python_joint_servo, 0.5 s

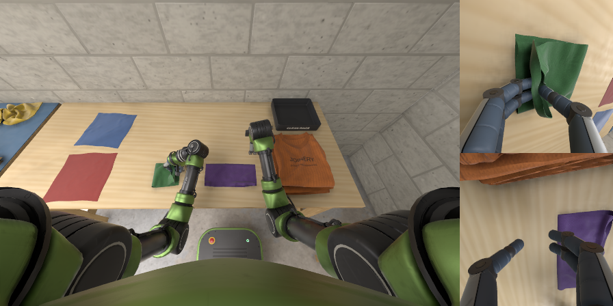R joints -14 12 111 -10 -84 -167, 562 -118 92, 0 0 -100, -100 2 0, 40, tips 0 -29 146, 12 28 146, -12 28 147. L joints -12 3 101 -70 -112 -97, 458 301 30, -4 43 -90, -10 89 44, 6, tips 0 12 144, 12 -12 146, -12 -12 146. Torso joints 580. Base. Head 0 58. Camera 102 0 771, 53 0 -85, 0 -100 0
right.servo_j([-0.247, 0.204, 1.940, -0.167, -1.459, -2.918])
right.gripper.move(0.040)
right.move_thumb(0.000, -0.029, 0.146)
right.move_index(0.012, 0.028, 0.146)
right.move_middle(-0.012, 0.028, 0.147)
left.servo_j([-0.201, 0.060, 1.770, -1.215, -1.953, -1.687])
left.gripper.move(0.006)
left.move_thumb(0.000, 0.012, 0.144)
left.move_index(0.012, -0.012, 0.146)
left.move_middle(-0.012, -0.012, 0.146)
torso.move(0.580)
base.move(0.000, 0.000, 0.000)
head.move(0.000, 1.011)

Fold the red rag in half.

right.gripper.move(0.039)
right.move_thumb(0.000, -0.028, 0.146)
left.servo_j([-0.109, 0.032, 1.912, -0.913, -1.947, -1.694])
left.gripper.move(0.026)
left.move_thumb(0.000, 0.022, 0.145)
left.move_index(0.012, -0.020, 0.147)
left.move_middle(-0.012, -0.020, 0.146)
